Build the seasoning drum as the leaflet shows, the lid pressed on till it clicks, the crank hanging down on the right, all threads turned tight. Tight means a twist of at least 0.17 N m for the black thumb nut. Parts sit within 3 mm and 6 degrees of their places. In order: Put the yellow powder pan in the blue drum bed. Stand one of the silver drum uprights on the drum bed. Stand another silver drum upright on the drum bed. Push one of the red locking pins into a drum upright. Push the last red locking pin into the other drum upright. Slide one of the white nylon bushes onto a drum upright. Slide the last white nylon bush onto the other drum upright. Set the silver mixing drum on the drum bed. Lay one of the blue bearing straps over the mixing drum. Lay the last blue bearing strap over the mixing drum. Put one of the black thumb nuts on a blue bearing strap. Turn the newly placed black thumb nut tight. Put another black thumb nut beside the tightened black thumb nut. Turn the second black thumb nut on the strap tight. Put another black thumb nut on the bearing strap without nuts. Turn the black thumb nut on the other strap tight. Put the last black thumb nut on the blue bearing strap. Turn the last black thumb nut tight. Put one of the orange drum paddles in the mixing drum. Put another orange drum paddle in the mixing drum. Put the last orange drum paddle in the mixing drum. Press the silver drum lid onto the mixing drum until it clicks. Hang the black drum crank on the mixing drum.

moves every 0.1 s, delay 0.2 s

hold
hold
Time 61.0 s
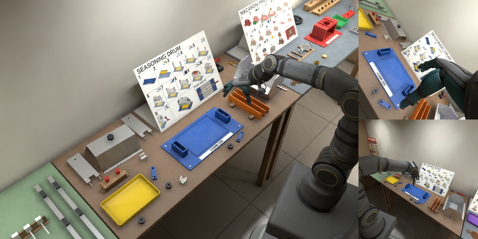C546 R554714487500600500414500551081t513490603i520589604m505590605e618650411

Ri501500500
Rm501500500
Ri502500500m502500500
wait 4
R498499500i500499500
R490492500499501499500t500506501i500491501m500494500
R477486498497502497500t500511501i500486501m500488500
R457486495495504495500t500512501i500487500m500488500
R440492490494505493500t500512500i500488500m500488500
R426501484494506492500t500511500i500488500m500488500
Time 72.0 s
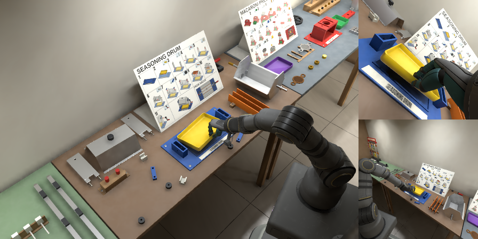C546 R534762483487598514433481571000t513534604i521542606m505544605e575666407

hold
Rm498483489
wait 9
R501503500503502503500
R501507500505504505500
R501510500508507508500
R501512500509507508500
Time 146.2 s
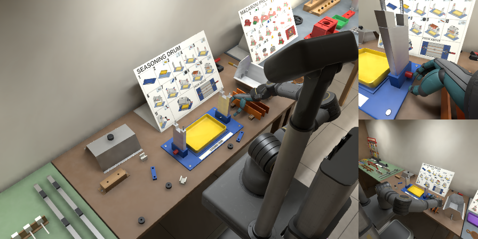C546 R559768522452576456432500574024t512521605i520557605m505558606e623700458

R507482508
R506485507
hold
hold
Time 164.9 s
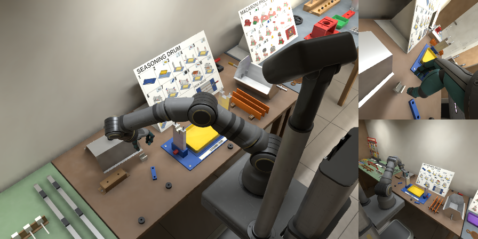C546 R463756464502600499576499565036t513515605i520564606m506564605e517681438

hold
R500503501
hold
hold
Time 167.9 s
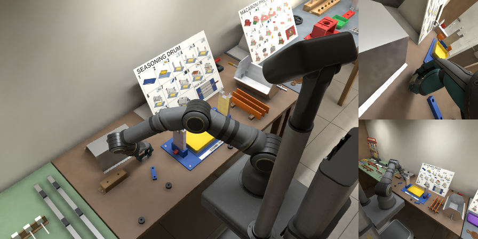C546 R462773464500600500576500565018t513523605i520554605m505554605e513688438

R505453503
R511438507500499500500
R521429513
R531428520
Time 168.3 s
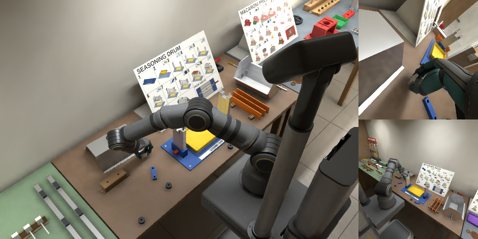C546 R463766464500600500576500565018t513524605i521554605m506554605e515684438

R543433527e546453504
R552440533500499499500
R560448537
R565456540
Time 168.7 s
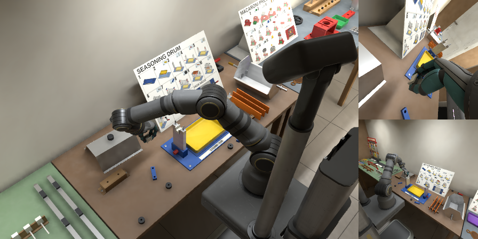C546 R470745469499600500575500566018t513524605i521554605m506554605e525670438

R569464543
R571471544
R572477546500499499500
R573482546
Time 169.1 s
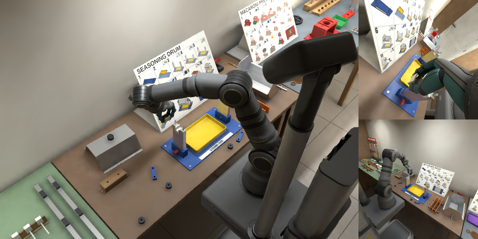C546 R489730480499600500574500567018t513524605i521554605m506554605e542658437

R574487546
R575492546
R575497546500499500500
R574502546
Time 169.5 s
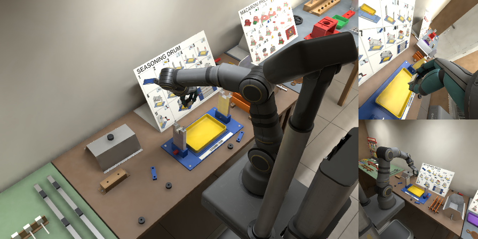C546 R511724494500600500574500568018t513524605i521554605m506554605e556652433

R569508543
R562514539
R549519531
R536521523
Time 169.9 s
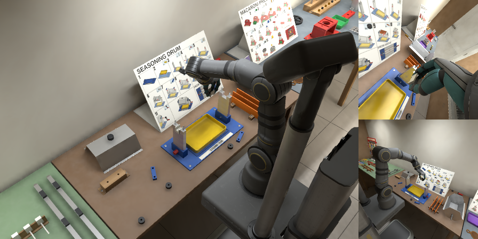C546 R534724508500600500573500568018t513524605i521554605m506554605e563651431

R522518514
R512512508
R506506504
hold
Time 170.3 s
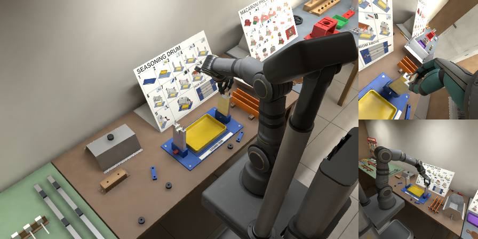C546 R547730516500600500573500568018t513524605i521554605m506554605e564651433

hold
hold
Rt503521493i498489496
hold
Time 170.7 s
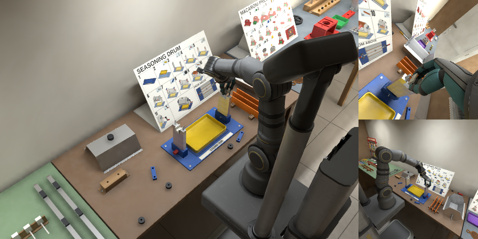C546 R548731517500600500573500568018t513524605i521554605m506554605e564651434

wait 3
R499501500
hold
hold
R500500500
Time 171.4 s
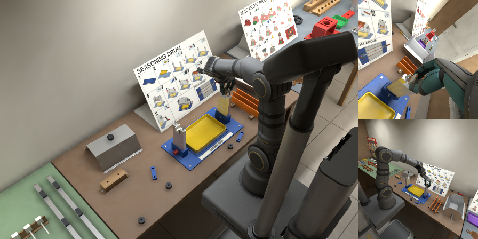C546 R548732517500600500573500568018t513524605i520554605m506554605e564651434

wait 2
R500500500502500500500
R500500500506500500500
R500501500508500500500
R500503500507500500500
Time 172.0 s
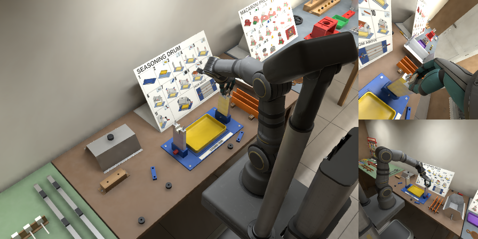C546 R548732517500600501573500568018t513524605i520554605m506554605e564651434

R499506500505500501500
R499507500503500500500
R500506499502500499500
R500504499501500497500
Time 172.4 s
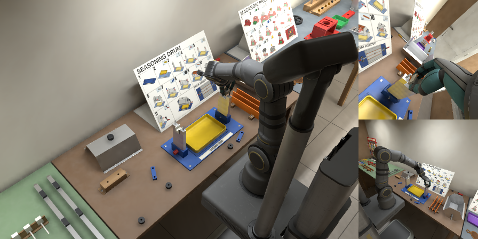C546 R548732517500600508573495568018t513524605i520554605m506554605e564651432

R499505499501501493500
R497506499500501489500
R497507500500501489500
R498508500
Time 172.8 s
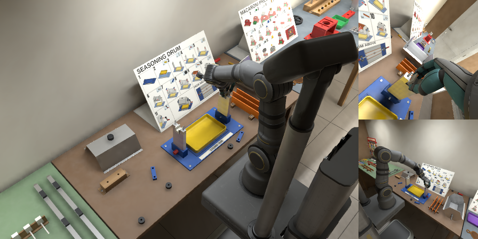C546 R548734516502599510573492568018t513524605i520554605m506554605e564651433

R500507501
R501505502
R502503502498500501500
R503503503494500506500
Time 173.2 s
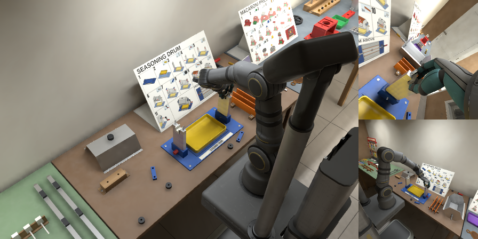C546 R548736516512599510572485567018t513524605i520554605m506554605e561652436

R503503503491500508500
R502504503492500509500
R501504502494500507500
hold
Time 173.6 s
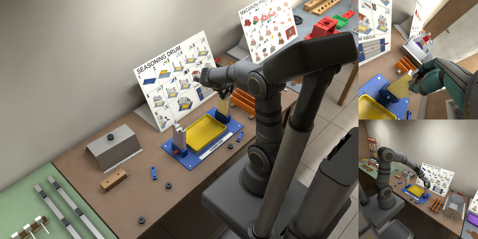C546 R548738517508600505573491568018t513524605i520554605m506554605e561652437

hold
hold
hold
hold
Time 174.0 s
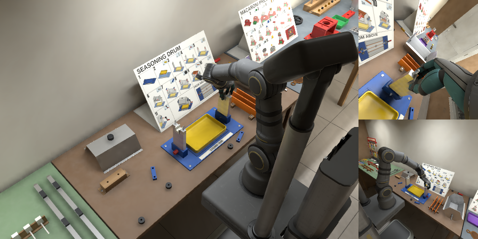C546 R548739517502600500573498568018t513524605i520554605m506554605e561652437

Rt501512497i499494499m499494498
Rt500501500i500499500m500499500
Rt500499500i500501500m500501500
Rt500499500i500501500m500502500
Rt500499500i500502500m500502500
Rt500498500i500503500m500503500
Rt500494500i500507500m500506500
Rt500495500i500505500
Rt500497500
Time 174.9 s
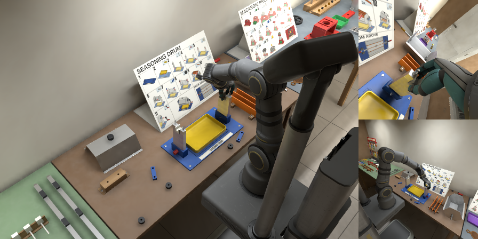C546 R548739517502600500573499568023t513521605i521557606m506557606e561652437

Ri499501500
Rm499500500
Rt500501500
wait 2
R500488500
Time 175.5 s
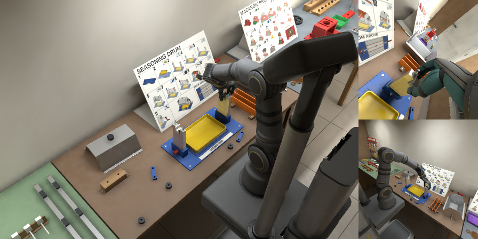C546 R548739517502600500573499568032t513517605i520562606m505562606e561652437

R500475501
R500459504497499502500
R500450508494499505500
R499452517491498509500
R498461523490498510500
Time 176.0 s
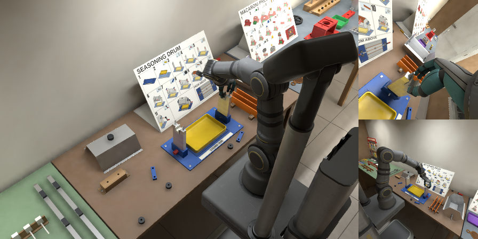C546 R548733517501600500573499568032t513517605i520562606m505562606e563651435

R498475520492498508500
R499487513
hold
hold
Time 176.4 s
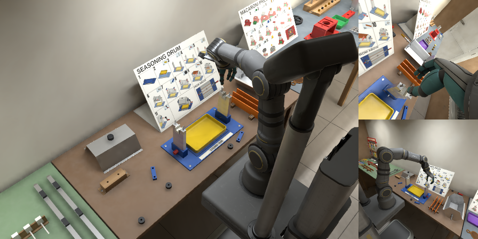C546 R548720522492599491571512569032t513517605i520562606m505562606e563652436

hold
hold
B500498500
B500490500
R500500501 B500479500
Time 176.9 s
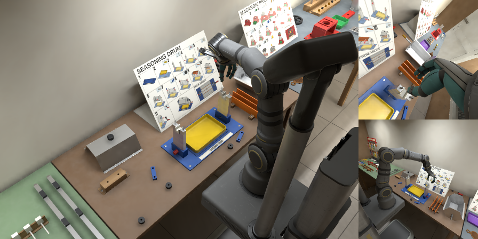C546 R547719523491599489571514569032t513517605i520562606m505562606e563652437

B500468499
B499458499
B499449499
B499441499
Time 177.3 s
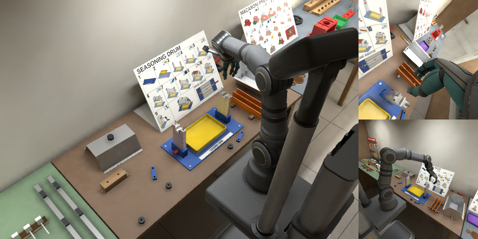C546 R553719528491599489571514569032t513517605i520562606m505562606e568652442

B500435499
B500430499
B499428499
B499428499
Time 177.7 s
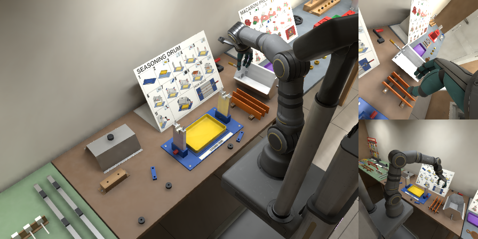C546 R570719544491599489571514569032t513517605i520562606m505562606e585652458

B499430499
B500433499
B499438499
B499445499
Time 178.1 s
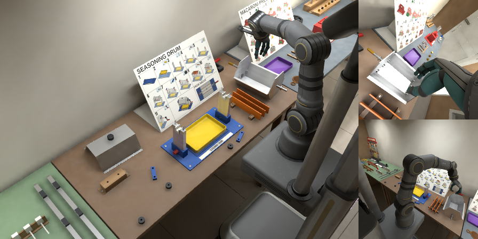C546 R592719564491599489571514569032t513517605i520562606m505562606e607652478

B499454499
B500464499
B500474500
B500486500
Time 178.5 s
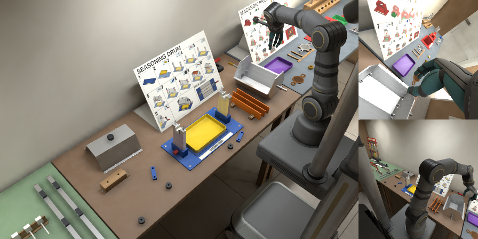C546 R609719580491599489571515568032t513517605i520562606m505562606e624652493

hold
hold
hold
hold
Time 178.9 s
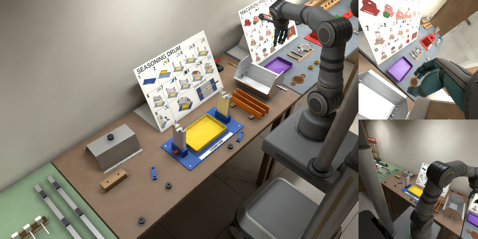C546 R614719585491599489572515568032t513517605i520562606m505562606e629652498

hold
hold
R499512507496499504500t500502500i500497500m500497500
R498526513492498509500t500506499m500497499
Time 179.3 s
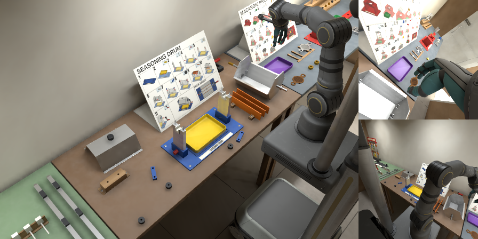C546 R614719584491599489572514568032t513517605i520562606m505562606e629652498

R498546517487497515500t500502500m500498500
R497561516483497518500
R498569511482497519500t500499500
R497569507483497518500
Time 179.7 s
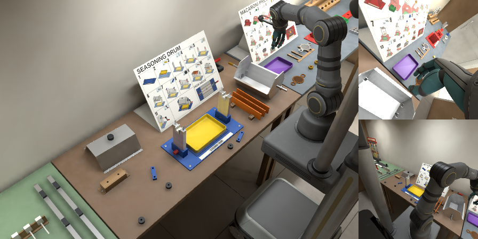C546 R613727587482596480568527568026t513520605i520559606m505559605e627653503

R498561503486497515500
R498549501490498512500
R499533500494498507500
R499519500497499504500
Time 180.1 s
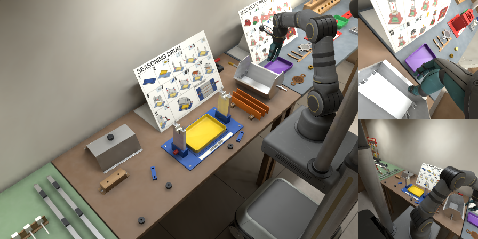C546 R612747589466587463559550563027t513520605i520559606m505559606e626660516

R500509500
R500504500499500501500
hold
hold
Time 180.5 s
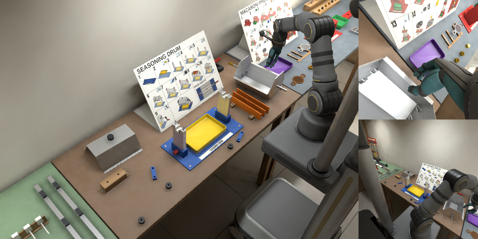C546 R611754589463583459556555562027t513520605i520559606m505559606e626663521

hold
R495511495
R491523491
R487530487
R487529486
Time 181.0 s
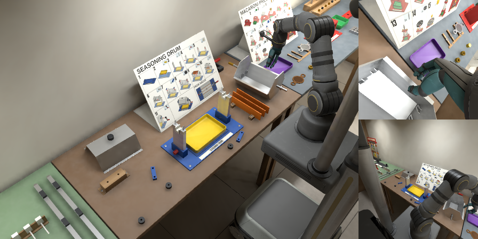C546 R611754589462583459556556561027t513520605i520559606m505559606e626663522

R491520490
R495512494
hold
hold
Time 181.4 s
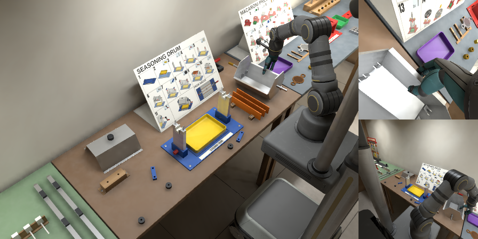C546 R607763585463583458556556561027t513520605i520559606m505559606e624665523

hold
hold
Rt500505500i500494500m500494500
hold
Rt500505500i500494500m500494500
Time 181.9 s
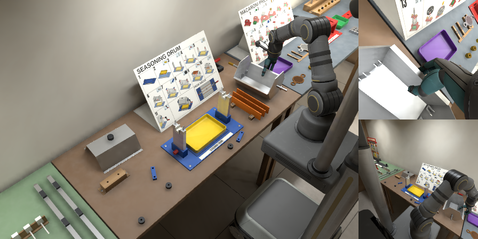C546 R607764584462583459556556561026t513520605i520559606m505559606e624665523

Rt500504500i500494500m500494500
Rt500505500i500494500m500494500
Rt500505500i500494500m500494500
Rt500505500i500493500m500494500
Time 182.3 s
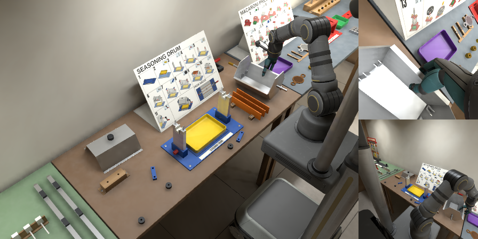C546 R607764584462583459556556561012t513526605i520551606m505551606e624665523

Rt500505500i500494500m500494500
Rt499505500i500497499m500499499
Rt499505500
R499493500t500507497i499493498m500494497
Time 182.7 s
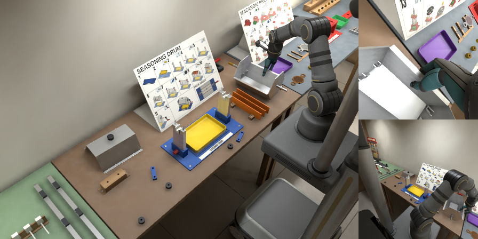C546 R607764584462583459556556561001t513532605i520545606m505545607e624665523

R499481500500499500500t502518491i497487495m499488494
R499469500500496500500t504528484i494481491m498483491
R499460499500492501500t505531482i493482491m499484491
R498454499500487501500t505532482i493484492m499486492
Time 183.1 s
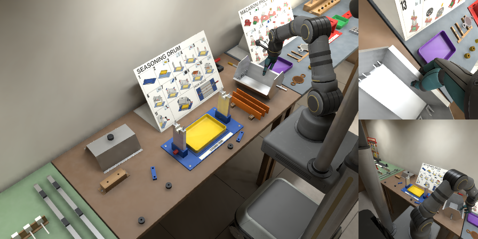C546 R607762584463583458555556562000t513533604i522543606m505543605e624664522

R497452498499483501500i494484492
R496451497498480501500
R496453496498478501500
R495455495498478501500
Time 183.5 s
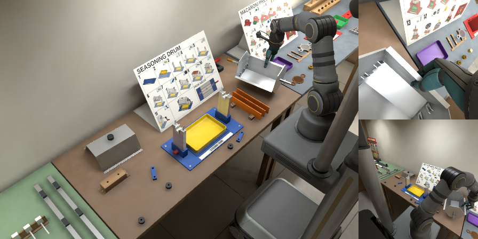C546 R606749583468583454547555569000t513533604i521543606m505543605e626660517

R494457493498478501500
R492460491498478501500
R491461491498477501500
R490463490497477501500
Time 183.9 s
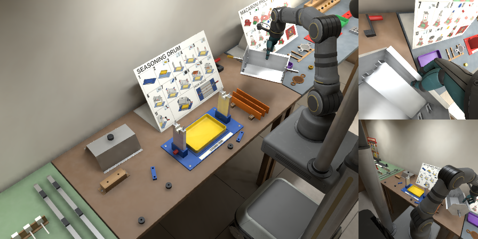C546 R605736582480583448530556577000t513533604i520543606m505543605e628658513

R490465489497477501500
R490467488497478500500
R489468487498478500500
R489469487498478500500
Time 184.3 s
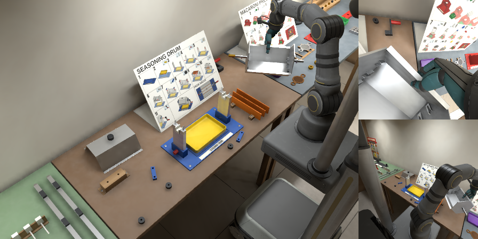C546 R602725578493582443510557582000t513533604i520543606m505543605e628656510

R488470486497477500500
R488471485497477500500
R487472485497478500500
R487473484497478500500
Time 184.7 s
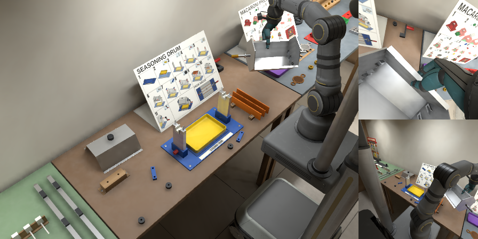C546 R599716574507582443490558581000t513533604i520543606m505543605e628655507

R487474484498478499500
R487476483498478499500
R486476483498478499500
R486477482497477499500
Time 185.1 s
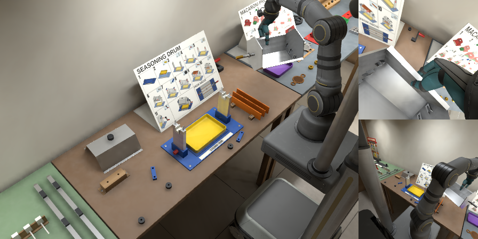C546 R596708569521581445472559576000t513533604i520543606m505543605e628654505

R486478482497477499500
R486479482497477499500
R486480481498478499500
R486480481498478499500
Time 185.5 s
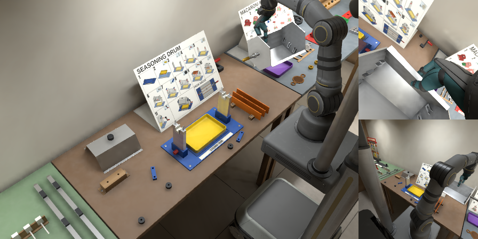C546 R592701564534580451455560566000t513533604i520543606m505543605e627653503

R485481480498478498500
R485481480498478498500
R485482479498478498500
R485483479499478498500
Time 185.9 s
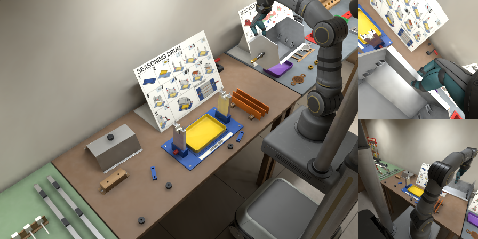C546 R588696558545580460441561553000t513533604i520543606m505543605e627653501

R485484479499477498500
R485485479499477498500
R485486479498478498500
R485486478498478498500
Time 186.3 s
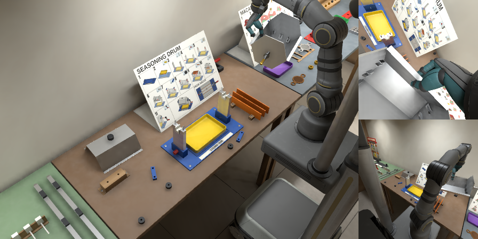C546 R583691552554579471431561538000t513533604i520543606m505543605e626652499

R485487478499478498500
R485487477499477498500
R485488477499478498500
R485489477499478497500
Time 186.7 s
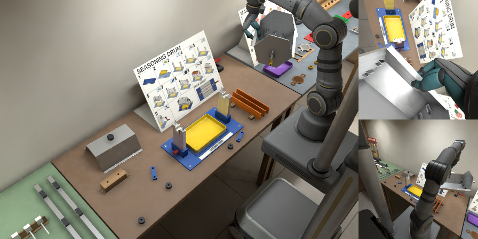C546 R579687546560578485424562520000t513533604i520543606m505543605e625652497

R485490477500478497500
R485491477500477497500
R485491476500477498500i494482491m499486492
R485492476500478498500
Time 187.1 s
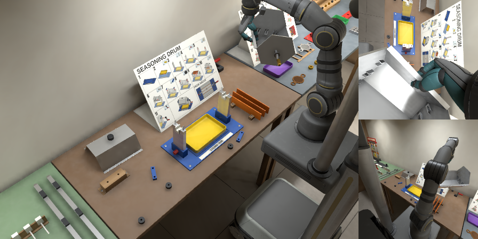C546 R574684539563577499423563501000t513533604i520543606m505543605e624652496

R485492476500478498500
R485493476500478498500
R485494476500478497500
R485495476500478497500
